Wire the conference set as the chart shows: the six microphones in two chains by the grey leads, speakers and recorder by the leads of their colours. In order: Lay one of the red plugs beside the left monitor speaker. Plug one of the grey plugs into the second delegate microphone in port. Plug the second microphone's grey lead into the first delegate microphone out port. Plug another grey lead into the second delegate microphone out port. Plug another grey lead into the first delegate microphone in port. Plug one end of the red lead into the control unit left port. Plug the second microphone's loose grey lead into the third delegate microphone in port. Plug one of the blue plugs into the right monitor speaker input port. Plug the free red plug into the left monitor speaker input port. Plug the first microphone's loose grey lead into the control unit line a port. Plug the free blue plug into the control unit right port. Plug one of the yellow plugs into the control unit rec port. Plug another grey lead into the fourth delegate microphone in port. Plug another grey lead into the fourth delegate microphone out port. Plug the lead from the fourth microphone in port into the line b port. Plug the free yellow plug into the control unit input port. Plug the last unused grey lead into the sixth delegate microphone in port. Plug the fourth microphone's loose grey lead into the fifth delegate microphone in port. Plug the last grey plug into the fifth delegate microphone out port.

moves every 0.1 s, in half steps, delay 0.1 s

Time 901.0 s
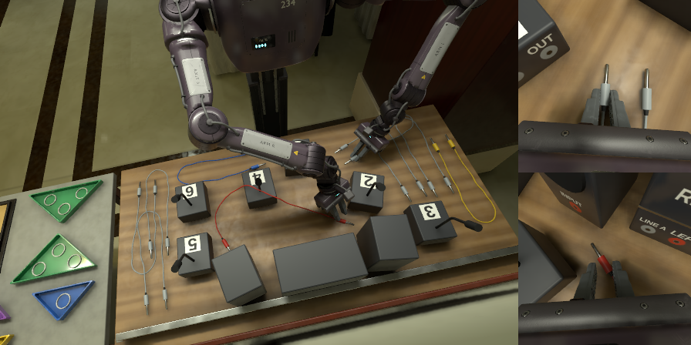C563 R549733326533586462425499434022e455642352 L570745385458586473446500584013e626625442

hold
hold
R498498500
R498494502 L500500500
R497474504498494498500 L502486498500498500500
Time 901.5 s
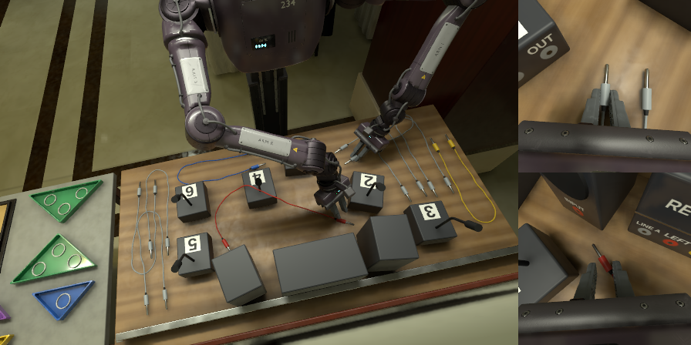C563 R549731326533586462425499434022e455642352 L570745385458586473446500584013e626625442

R495450507497484495500 L507472495502496500500
R492424511493476493500 L507466497505488503500
R493406517493472493500e453448480 L507468497509478506500
R496400520494468491500e456442483 L509470496511474508500
R506402524494468491500e464450489 L513474494511472508500
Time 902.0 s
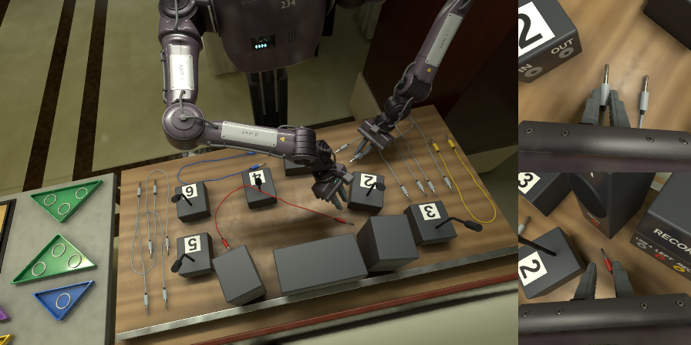C563 R548711329547582466442500419022e443630347 L572737383458586472434492575013e626621447

R524412533494468491500e481460492 L520478494510472510500
R542424543496468491500 L522482492508474510500
R563450553496468489500 L526488493508474510500
R576474558496468489500 L526492493508474512500
R578504556498476491500e560512506 L526496491508474512500
